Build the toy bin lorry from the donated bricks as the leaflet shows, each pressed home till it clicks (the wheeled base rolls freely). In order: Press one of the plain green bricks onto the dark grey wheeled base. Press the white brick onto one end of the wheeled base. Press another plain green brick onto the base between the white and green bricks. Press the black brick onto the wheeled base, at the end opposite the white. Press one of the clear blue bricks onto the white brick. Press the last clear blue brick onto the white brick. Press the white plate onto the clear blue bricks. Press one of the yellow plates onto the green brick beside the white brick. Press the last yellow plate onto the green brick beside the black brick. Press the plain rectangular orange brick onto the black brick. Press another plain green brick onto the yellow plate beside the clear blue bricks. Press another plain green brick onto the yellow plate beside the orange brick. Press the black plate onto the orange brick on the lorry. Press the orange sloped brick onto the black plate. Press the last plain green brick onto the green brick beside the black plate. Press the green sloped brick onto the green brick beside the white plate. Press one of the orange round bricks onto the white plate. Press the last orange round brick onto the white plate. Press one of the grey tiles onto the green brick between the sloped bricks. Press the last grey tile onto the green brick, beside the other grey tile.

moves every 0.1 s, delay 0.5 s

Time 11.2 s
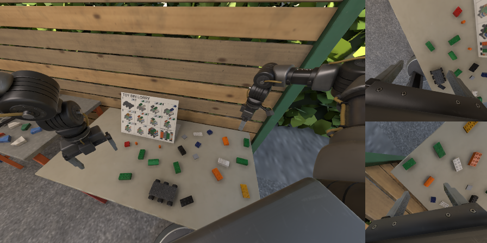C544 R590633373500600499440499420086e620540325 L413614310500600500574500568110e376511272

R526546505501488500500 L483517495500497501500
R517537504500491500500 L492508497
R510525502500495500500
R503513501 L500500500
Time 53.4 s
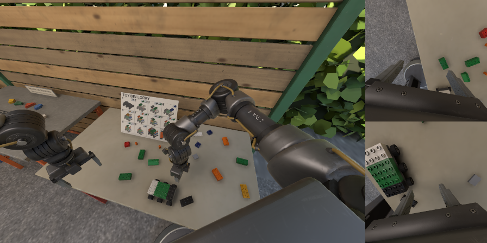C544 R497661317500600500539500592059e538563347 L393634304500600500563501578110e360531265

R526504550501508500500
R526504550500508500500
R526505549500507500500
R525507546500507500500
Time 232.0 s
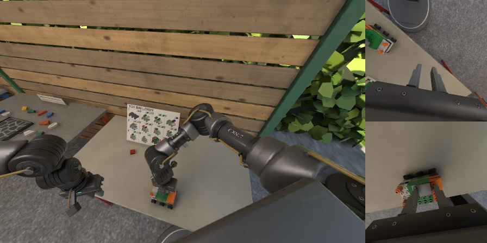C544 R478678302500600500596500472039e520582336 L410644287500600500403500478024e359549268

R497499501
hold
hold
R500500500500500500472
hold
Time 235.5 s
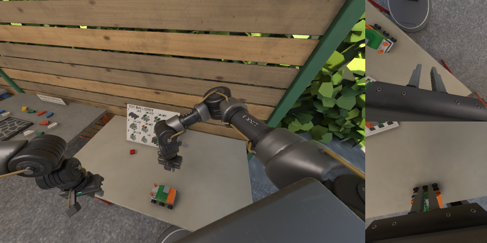C544 R484664324500600500596500472011e534568345 L410644287500600500403500478024e359549268

R500507500e501508500 L500507500e500507499
R500515499e501516500 L500515500e500515499
R500524499e501524500 L500523500e500523500
R500529500e500527499 L500529500e500528500
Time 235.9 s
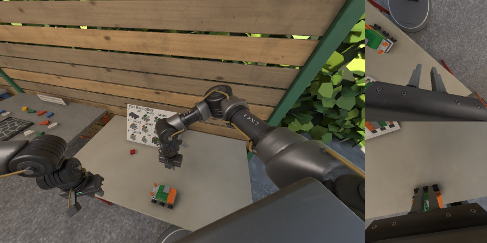C544 R484664325500600500596500472011e534568345 L410644287500600500403500478024e359549268

R500526501e500524500 L500526500e500525500
R500524500e500523500 L500524500e500523500
R500522500e500522500 L500522500e500522500
R501522499e501522500 L501522499e500522500
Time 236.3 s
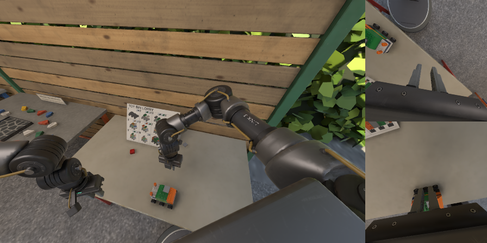C544 R484664325500600500596500472011e534569345 L410644287500600500403500478024e359551269

R500520500e501520500 L501519500e500520499
R500520500e500520500 L500519500e500520499
R500520500e500520500 L500520500e499520499
R500516500e501517501 L500517500e500517499
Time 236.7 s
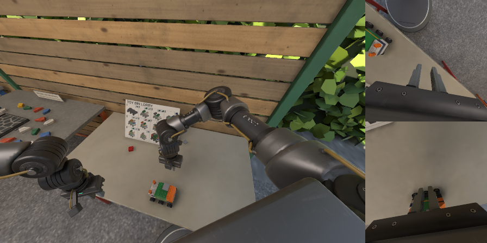C544 R484666324500600500596500472011e534570345 L410645287500600500403500478024e359552268

R500509500e501512501 L500509500
Re501504501
hold
hold
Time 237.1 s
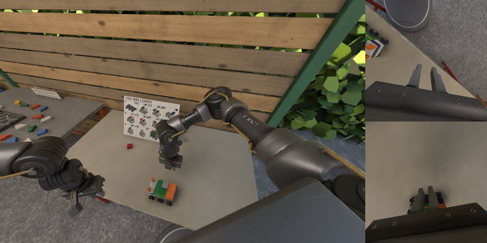C544 R484666324500600500596500472011e534569345 L410646287500600500403500478024e359551268

hold
hold
R502500508500508500505
R505500517500516500515
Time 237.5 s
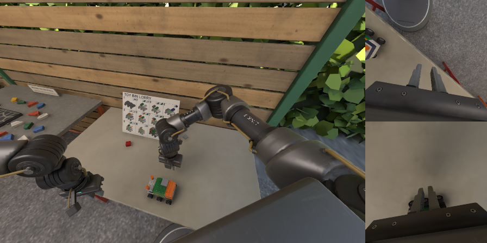C544 R484664324500600500596500472011e534568345 L410643287500600500403500478024e359549268

R509501529500525500500
R512501535500531500509
R513501540500536500500
R513501541500537500510
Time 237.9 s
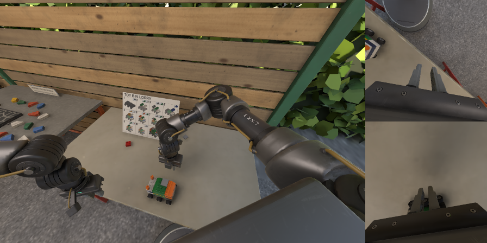C544 R485664325500600500595500470012e535568345 L410644287500600500403500478024e359549268

R513501541500537500500
R512501541501536500510
R512501541501537500500
R512501541500537500509e509501500
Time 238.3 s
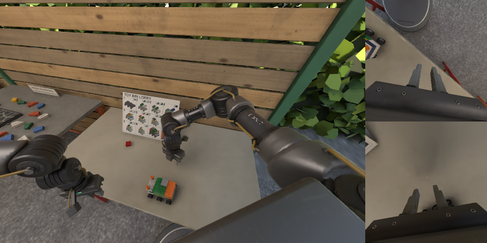C544 R488664336500600500580500440035e540568346 L410644287500600500403500478024e359549268

R513501541500536500500e505501500
R513501541500536500500e501501500
R512501541501536500500
R512501540501536500500
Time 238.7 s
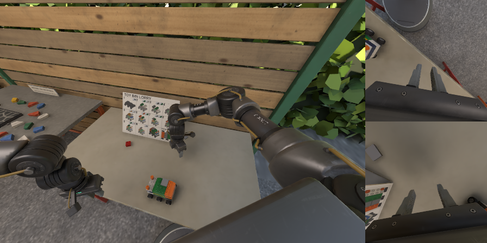C544 R493665352500600500542500409055e547570347 L410644287500600500403500478024e359549268

R512501540501536500500
R513502540500536500500
R511504538500534500500
R510507534501530500500
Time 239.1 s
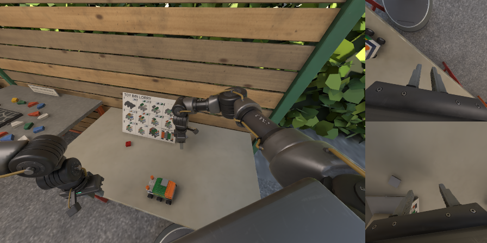C544 R498665370500600500487500401064e548571347 L410644287500600500403500478024e359549268

R507509525501521500500
R505509516501511500500
R502506507501504500500
hold
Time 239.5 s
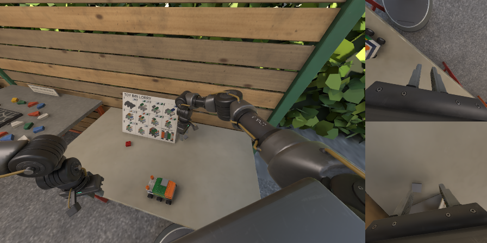C544 R503665384500600499447499415064e544573346 L410644287500600500403500478024e359549268

hold
hold
R503514502500501500500
R504525503500503500500
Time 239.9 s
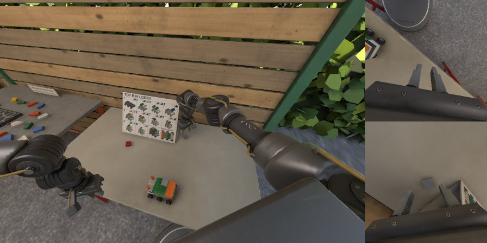C544 R505669392500600500427500431064e533576343 L410644287500600500403500478024e359549268

R503523503
R501512502
R500507501
R500506500
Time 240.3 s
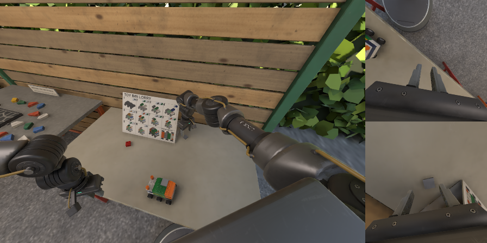C544 R505669393500600500427500432064e532577343 L410644287500600500403500478024e359549268

hold
R500501500
hold
R501500500500500500460
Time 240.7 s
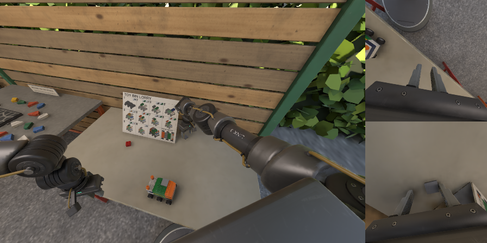C544 R507677393500600500425500434064e525584338 L410644287500600500403500478024e359549268

R501500500500500500460
R500500500500500500460
R500500499500500500461
hold
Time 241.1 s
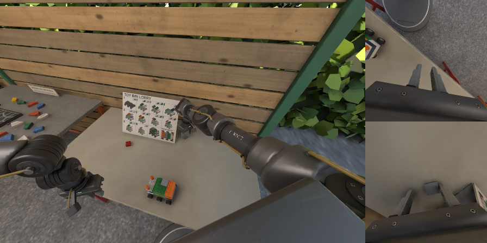C544 R507678394500600500425500434064e524585337 L410644287500600500403500478024e359549268

hold
hold
hold
hold
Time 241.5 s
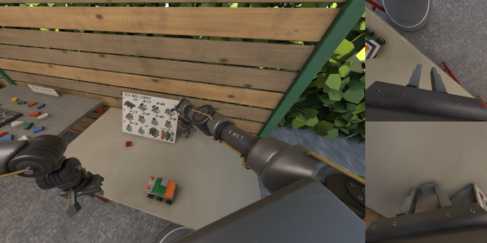C544 R507678394500600500425500434037e524585337 L410644287500600500403500478024e359549268

hold
R500489500e511487509
R500478498500499500500e526475519
R497471490500493500500e543468524
R494472480500485500500e546473521
R491474472500479500500e540476515
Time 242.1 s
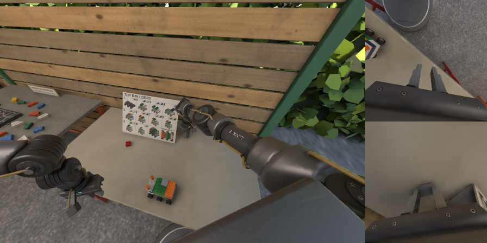C544 R507678393500600500425500434030e524585338 L410644287500600500403500478024e359549268

R488479461499474500500e533479509
R484485450499469500500e524482507
R483488444499466500500
R483490443499465500500
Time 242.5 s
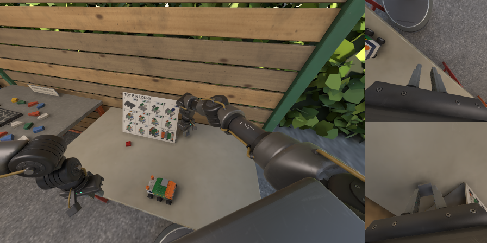C544 R506671391500600500429501430030e533577343 L410644287500600500403500478024e359549268

R483490443499465500500
R483490443499466500500
R482490443499466500500
R482490443499465499500e481490499
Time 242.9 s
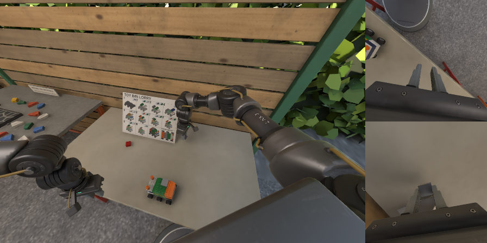C544 R501663376500600501459501409030e548569347 L410644287500600500403500478024e359549268

R482490444499465499500e477489498
R482490445500466500500e470484496
R483490443500466500500e465481494
R483489444500466500500e463484492
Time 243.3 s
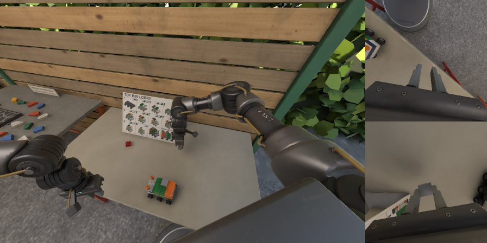C544 R494659354500600501505501400030e550565348 L410644287500600500403500478024e359549268

R484490444499466499500e460492489
R483489445499466499500e460491487
R484492449499468500500
R486495454500471500500
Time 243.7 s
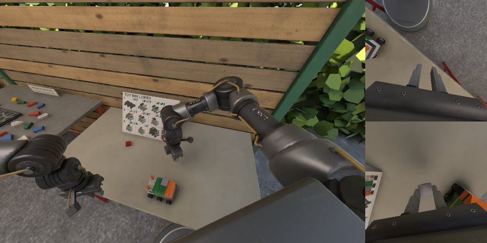C544 R487655332500600501550501413030e541561347 L410644287500600500403500478024e359549268

R488498462500477500500
R491501470500483500500
R494503480499491500500
R497504488
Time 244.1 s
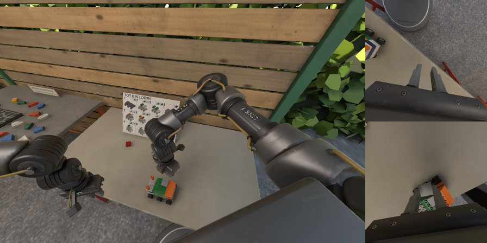C544 R480651311500600500583500445030e526556344 L410644287500600500403500478024e359549268

R498503495
R499502499500500500500
R500500500
hold
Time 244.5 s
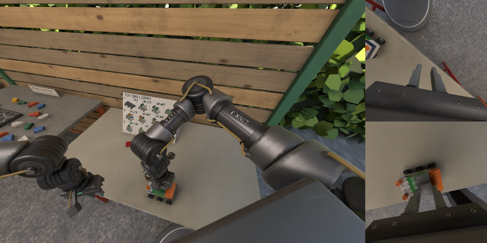C544 R476651296500600500596500472030e512556337 L410644287500600500403500478024e359550269

hold
hold
hold
hold
R500502499
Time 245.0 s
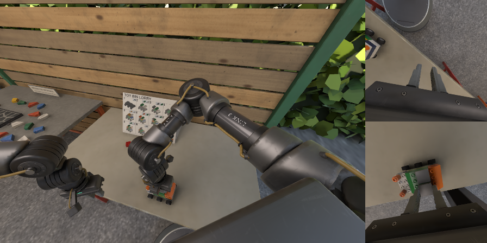C544 R475652294500600500596500472030e510557336 L410644287500600500403500478024e359550268

R500505498
R500507499500499500500
R500507501
hold
R501502501
R501503500
hold
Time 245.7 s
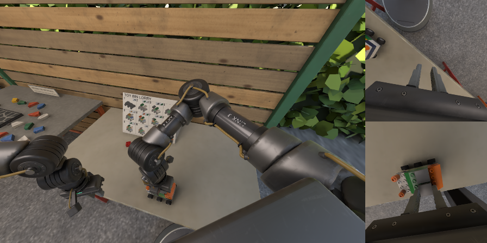C544 R475653294500600500596500472030e510558336 L410644287500600500403500478024e359550268

R500503500
R500503500
hold
hold
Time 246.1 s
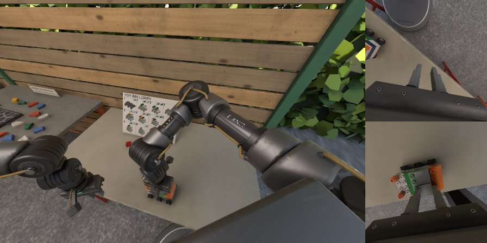C544 R475654295500600500596500473030e510560337 L410644287500600500403500478024e359550269

hold
R501501500
R501500500500500500510
R500498500500500500509
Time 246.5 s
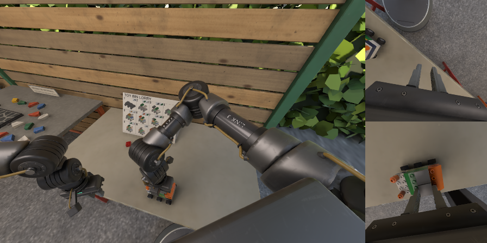C544 R475654294500600500596500473030e510560336 L410644287500600500403500478024e359550269

R500497500
R500497499
hold
hold
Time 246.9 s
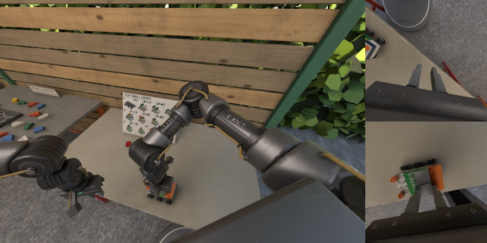C544 R475654294500600500596500473030e510560336 L410644287500600500403500478024e359550268

hold
hold
hold
R500497500
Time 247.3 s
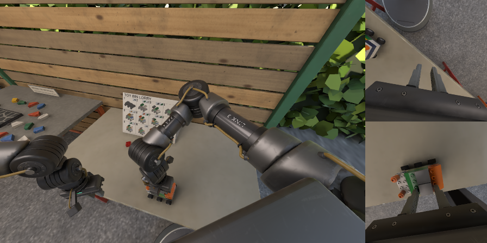C544 R475653294500600500596500473039e510559336 L410644287500600500403500478024e359549268

R500495500
R500495501
R501498502
hold
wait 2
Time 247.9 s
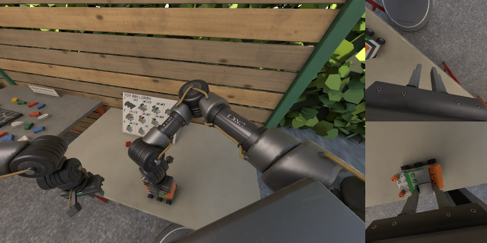C544 R475653294500600500596500473039e510559336 L410644287500600500403500478024e359550268

R500500500500500500472
hold
hold
hold
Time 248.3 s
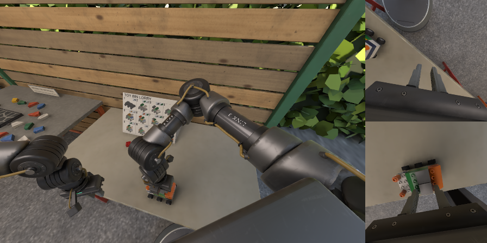C544 R475652295500600500596500473039e511558336 L410644287500600500403500478024e359550268

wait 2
R500501500
R500503500
R500507500
R500511500
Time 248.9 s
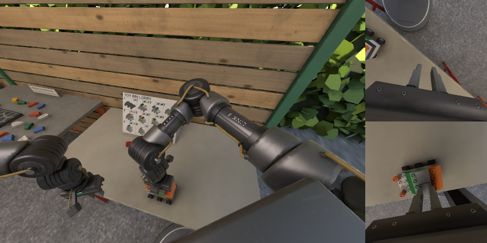C544 R475652295500600500596500473012e511558337 L410644287500600500403500478024e359550268

R501511500
hold
hold
hold
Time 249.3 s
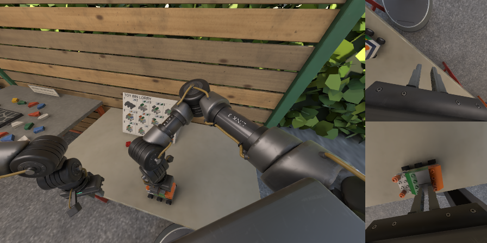C544 R475653295500600500596500473011e511558337 L410644287500600500403500478024e359550268

R501498499500500500509
R501485498500500500540e498482500
R502467494500500500540e493458495
R504454489500500500540e495447495
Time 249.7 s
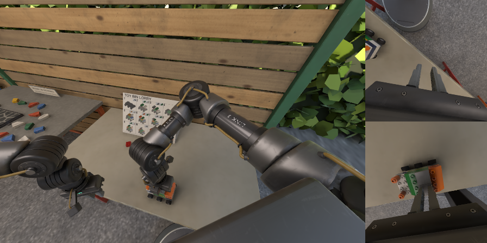C544 R475654295500600500596501473011e510560337 L410644287500600500403500478024e359550269

R506451484500500500540e496451492
R505456484500500500533
R504469488
R503480493
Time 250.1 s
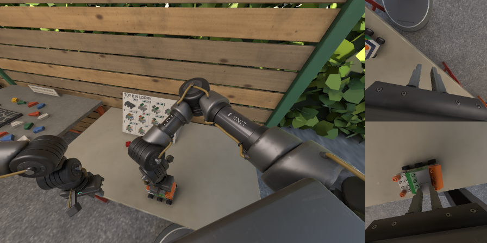C544 R475650294500600500596501473026e510557336 L410644287500600500403500478024e359549268

R502491497499500499500
hold
hold
R500500500
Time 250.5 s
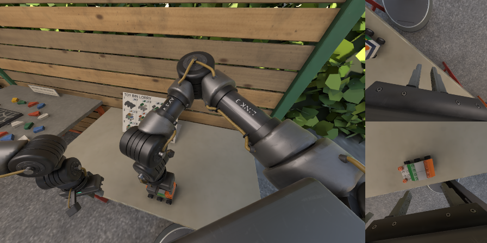C544 R477631289499600501596501473080e508535333 L410643287500600500403500478024e359549269

hold
hold
hold
hold
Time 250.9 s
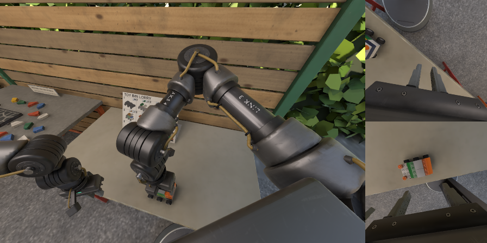C544 R478628288500600500596500473080e509533333 L410644287500600500403500478024e359549268

hold
hold
hold
hold
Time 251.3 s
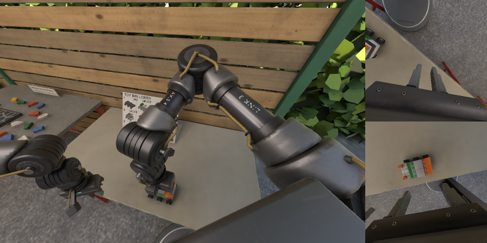C544 R478628288500600500596500473080e509533333 L410644287500600500403500478024e359549268

hold
hold
hold
hold
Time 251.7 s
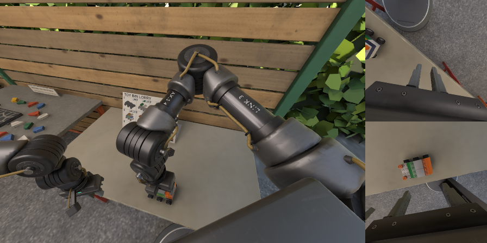C544 R478628288500600500596500473080e509533333 L410644287500600500403500478024e359549268

done
